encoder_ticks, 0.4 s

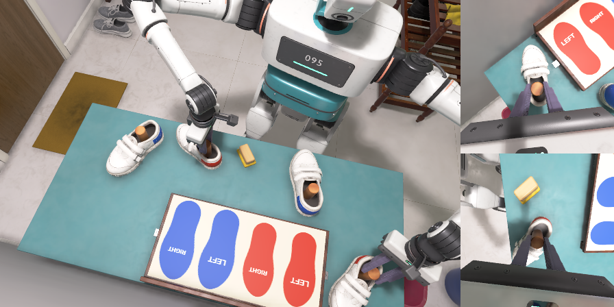R joints 120 45 -124 118 -76 71 149, 397 -201 95, 0 0 -100, 100 8 0, 32. L joints 101 73 -104 98 90 -68 10, 519 405 95, 30 -8 -95, -26 -97 0, 32. Torso joints 300. Base. Camera 743 40 961, -38 -16 -91, -47 88 3
3411,2559,638,3388,1180,2850,3747,32,3195,2873,868,3157,3066,1269,2162,32,300,0,0,2048

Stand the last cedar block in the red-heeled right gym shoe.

3401,2557,633,3387,1169,2841,3756,48,3185,2872,866,3158,3061,1279,2164,48,300,0,0,2048
